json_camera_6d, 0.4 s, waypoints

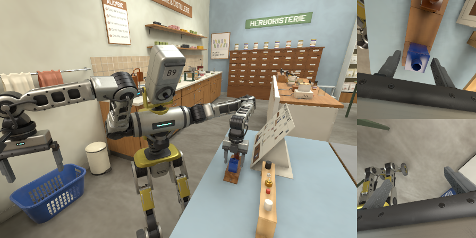R -423 158 502, 3 94 35, -92 16 -35, 110. L 269 211 819, 3 94 35, 89 13 -43, 64. Base. Camera 563, -3 -94 -35
{"right": {"position": [-0.423, 0.158, 0.502], "rotation": [0.383, 0.311, -0.870, -0.923, 0.159, -0.350], "gripper": 0.110}, "left": {"position": [0.269, 0.211, 0.819], "rotation": [0.452, -0.324, 0.831, 0.891, 0.132, -0.434], "gripper": 0.064}, "base": [0.000, 0.000, 0.000]}

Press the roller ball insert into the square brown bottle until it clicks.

{"right": {"position": [-0.423, 0.158, 0.502], "rotation": [0.383, 0.311, -0.870, -0.923, 0.159, -0.350], "gripper": 0.110}, "left": {"position": [0.288, 0.170, 0.781], "rotation": [0.453, -0.324, 0.831, 0.891, 0.131, -0.434], "gripper": 0.049}, "base": [0.000, 0.000, 0.000]}
